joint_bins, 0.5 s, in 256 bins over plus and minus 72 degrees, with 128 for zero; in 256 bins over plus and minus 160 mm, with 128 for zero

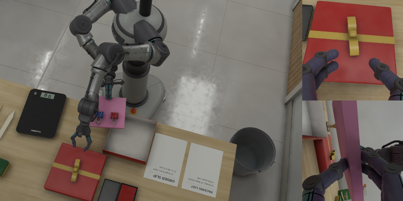R joints 91 -15 58 96 -34 61 -46, 280 234 108, 45 88 13, -6 -12 99, 7, tips 0 -9 95, 8 10 97, -8 9 97. L joints 123 -9 -42 78 41 -21 94, 477 378 123, 48 49 -73, 71 -71 0, 32, tips 0 23 96, 8 -20 97, -8 -20 97. Torso joints 182. Camera 545 832 1394, -29 -35 -89, -86 50 9

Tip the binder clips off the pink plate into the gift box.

110 118 143 98 94 87 143 0 128 128 128 128 128 128 128 128 128 125 129 128 126 128 129 128 83 128 125 128 128 128 128 128 128 128 130
